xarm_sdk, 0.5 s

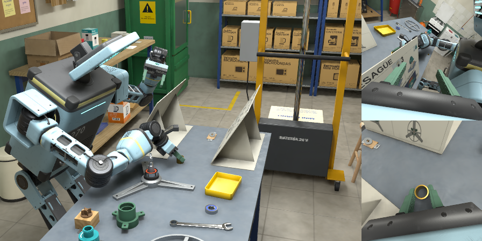R 505 151 25, 42 51 -75, 77 -64 0, 33. L 281 316 301, 28 -85 -45, -86 -43 28, 77. Base. Camera 1242 -1359 847, -41 84 -36, 90 44 0
right.set_servo_cartesian([504.8, 150.5, 24.7, -179.9, -41.3, 50.1])
right.set_gripper_position(253)
left.set_servo_cartesian([280.9, 315.5, 301.2, 148.4, -58.0, -36.0])
left.set_gripper_position(594)
base.move(0.0, 0.0, 0.0)

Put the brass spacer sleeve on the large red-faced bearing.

right.set_servo_cartesian([504.7, 142.0, 54.6, -179.9, -41.2, 48.5])
right.set_gripper_position(139)
